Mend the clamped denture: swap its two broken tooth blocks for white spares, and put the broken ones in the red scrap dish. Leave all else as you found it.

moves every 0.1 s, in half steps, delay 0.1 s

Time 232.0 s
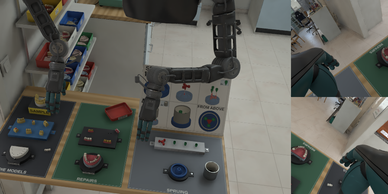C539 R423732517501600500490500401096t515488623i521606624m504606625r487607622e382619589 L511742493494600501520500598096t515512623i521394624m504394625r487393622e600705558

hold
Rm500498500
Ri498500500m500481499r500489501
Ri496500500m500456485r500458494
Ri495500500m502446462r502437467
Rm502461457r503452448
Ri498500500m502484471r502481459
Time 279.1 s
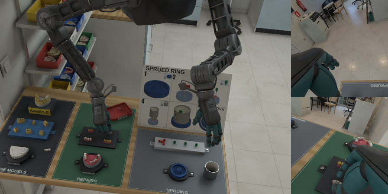C539 R473780524535594496491499400006t516532624i516563625m506543573r490540565e405672585 L566722470495600498460500592096t515512623i521394624m504394625r487393622e602688573

Rt500499500i500501500m500500501r500500501
Rt500502500i500498500m500500499r500500499
Rt500499500i499500500m500500501r500500501
Rt500504500i500496500
Rt500504500i500496500r500500501
Ri501496500
Rt500504500i501496500
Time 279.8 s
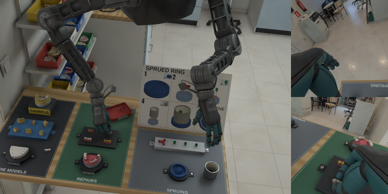C539 R473781524535593496492499400001t515535624i516559625m506543574r490540566e406672586 L566722470495600498460500592096t515512623i521394624m504394625r487393622e602688573

Rt500501500i500499500
Rt500504498i500495498m500500498r500500498
Rt500505498m500500497r500500497
Rt500506498i501494498m500500497r500500497
Ri501495499m500500497r500500497
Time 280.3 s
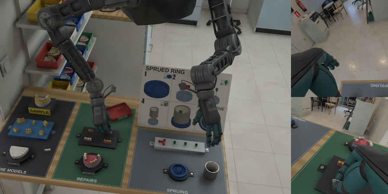C539 R473781524535593496492499400000t515537624i516557625m506543572r490540565e406672586 L566722470495600498460500592096t515512623i521394624m504394625r487393622e602688573

Rm500500497r500500497
Rt501506499m500500497r500500497
Rm500500497r500501498
R500498500
R500496500
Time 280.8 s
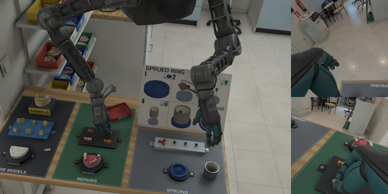C539 R473781524535593496491499400000t515537624i516556625m507544568r490541560e406672586 L566722470495600498460500592096t515512623i521394624m504394625r487393622e602688573

R500492500
R500488500
R500480500
R500474500
R501474498
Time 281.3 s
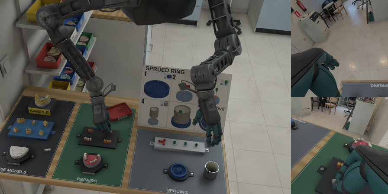C539 R473778524535593496491499400000t515537624i516557626m507544567r490541560e404670586 L566722470495600498460500592096t515512623i521394624m504394625r487393622e602688573

R500478500
R501486498
hold
hold
R502500501
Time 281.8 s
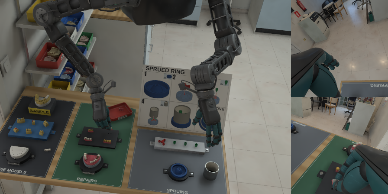C539 R473773524535593496492499400000t515537624i516557626m507544567r490541560e402666585 L566722470495600498460500592096t515512623i521394624m504394625r487393622e602688573

R500498500
R498486496e490486486
R494474488500504500500
R487464466500512500500
R481464444500520500500
R470476417500528500500e493496458
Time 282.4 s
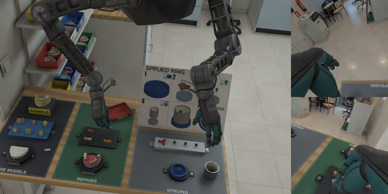C539 R472769521535593495488499401000t515537624i516557626m507544567r490541560e400663582 L566722470495600498460500592096t515512623i521394624m504394625r487393622e602688573

R463492400500536500500e501512454
R460500391500538500500e506524453
R461500389499540502500e510528455
R459500389499540502500
R461498393499538502500
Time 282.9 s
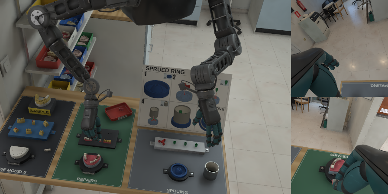C539 R462766496533593484459499409000t515537624i516557626m507544567r490541560e401666571 L566722470495600498460500592096t515512623i521394624m504394625r487393622e602689573

R467500408500532500500e516530460
R475500428500526500500e516524464
R483506456500516503500
R492512480500508503500
R498520496
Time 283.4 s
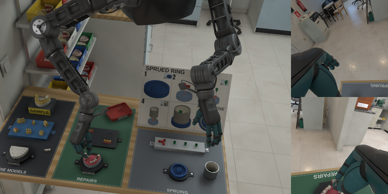C539 R454766475527593477437499422000t515537624i516557626m507544567r490541560e404673562 L566721470495600498460500592096t515512623i521394624m504394625r487393622e602688573

R502526501
R503522502
R502514501
R499506502
hold
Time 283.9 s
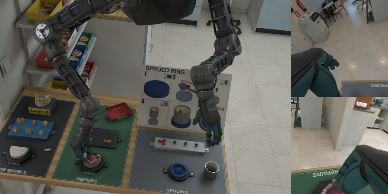C539 R454771475527594477436499423000t515537624i516557626m507544567r490541560e407677562 L566722470495600498460500592096t515512623i521394624m504394625r487393622e602688573

hold
R500500500t502505498r500501499
hold
R502502501498502499500
R502502504
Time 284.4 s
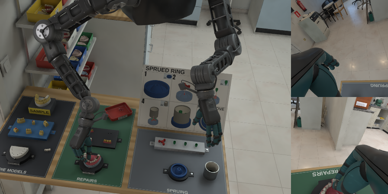C539 R454772475527594477436499423000t516537624i516557626m507544567r490542559e407677562 L566722470495600498460500592096t515512623i521394624m504394625r487393622e602688573

R502502504501502498500
R500500503
R500502500
hold
R502506501
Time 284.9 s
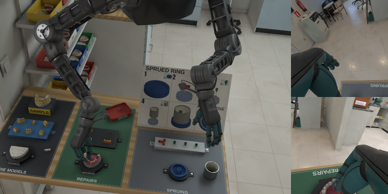C539 R455772476527593476435499424000t517537624i516557626m507544567r490542559e407678563 L566722470495600498460500592096t515512623i521394624m504394625r487393622e602688573

R500506500
R500508500
R500506500t499503500
R500508500
R500510503t499503499
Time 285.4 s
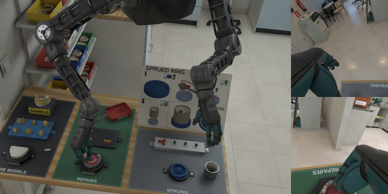C539 R455773475527593476435499424000t517539624i517554625m507544567r490542559e408679563 L566721470495600498460500592096t515512623i521394624m504394625r487393622e602688573

hold
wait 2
Rt500503499i500498499
Rt500501500i500499500
Rt500499500i500501500
Rt500497500i500503500
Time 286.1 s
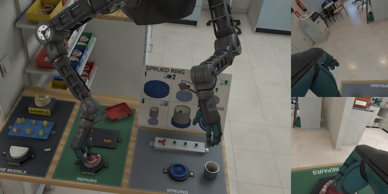C539 R455774475527593476435499424000t517538624i516555625m507544567r490542559e408679564 L566722470495600498460500592096t515512623i521394624m504394625r487393622e602688573

Rt500495500i500505500
Rt499491500i499509500m500500502r500499503
Rt498492500i498508500m500499504r500499505
Rt498492501i499505500m500498504r500499505
Rt498493501i500501500m500499503r500499504
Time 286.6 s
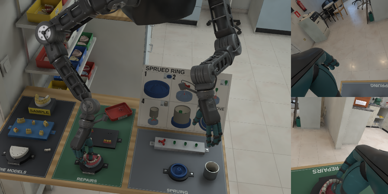C539 R455774476527593476435499424008t517531624i516564625m507543569r490541562e408680564 L566721470495600498460500592096t515512623i521394624m504394625r487393622e602688573

R500500500t498494501m500500502
R502498501m500501502e498496496
R502490501t497496501i499500500e493490495
R500478500m500501502e489484495
R500468500499498502500t500502500e485476494
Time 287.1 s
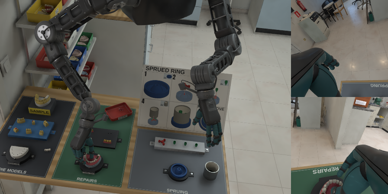C539 R455773476527593477435500424015t514524625i515566625m507543573r490540566e408679563 L566721470495600498460500592096t515512623i521394624m504394625r487393622e602688573

R500466500498494503500t501504499
R504478501497484508500
R506492502496476512500t501502500
R508500503497470515500
R508502503496468517500
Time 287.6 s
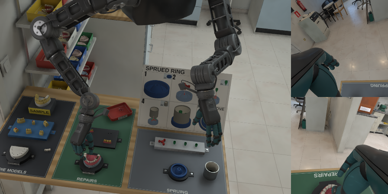C539 R455767476525594477441496419012t514527624i515566625m507543574r490540566e404673561 L566722470494600498460500592096t515512623i521394624m504394625r487393622e602688573

R508500503496466517500e492478477
R508500503496464517500
R509500501496464517500
R509502504497466518500
R509502504497466518500
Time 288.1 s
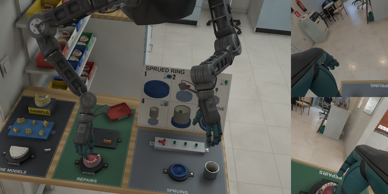C539 R457768477517597480472485405012t515528624i515566625m507543574r490540566e402668557 L566721470495600498460500592096t515512623i521394624m504394625r487393622e602688573

R508500503496464517500
R507500505496464517500e496478475
R508500506496466517500
R509500501496466517500
R509502504496466517500
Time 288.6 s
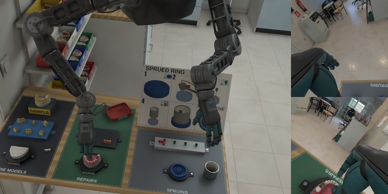C539 R459768478508598481502480402012t515528624i515566625m507543574r490540566e401663551 L566722470495600498460500592096t515512623i521394624m504394625r487393622e602688573

R509500504496466517500
R509500504496464517500
R508500503497464518500
R507502505497466518500e504482471
R508500503496466517500e504484473
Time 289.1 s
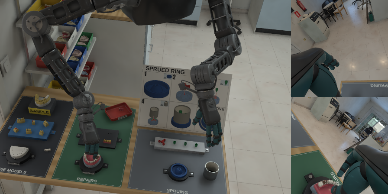C539 R461768479498597478538480410012t515528624i515566625m507543574r490540566e401659546 L566722470495600498460500592096t515512623i521394624m504394625r487393622e602688573

R508502506496466517500e503482475
R509500504496464517500
R508500503494464518500
R507502505496466517500
R507502505497466518500
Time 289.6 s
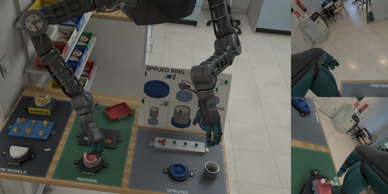C539 R463768479491596472566485427012t515528624i515566625m507543574r490540566e402655540 L566722470495600498460500592096t515512623i521394624m504394625r487393622e602688573

R508500503497466518500
R509500504496466517500
R508502506497468515500
R507502505497470515500
R504500501497478510500
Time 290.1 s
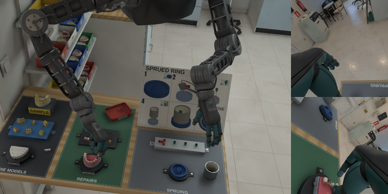C539 R465768480486593465586494450012t515528624i515566625m507543574r490540566e403652535 L566722470495600498460500592096t515512623i521394624m504394625r487393622e602688573

R503500502498486506500
hold
hold
hold
R501502498t500502500i500498500
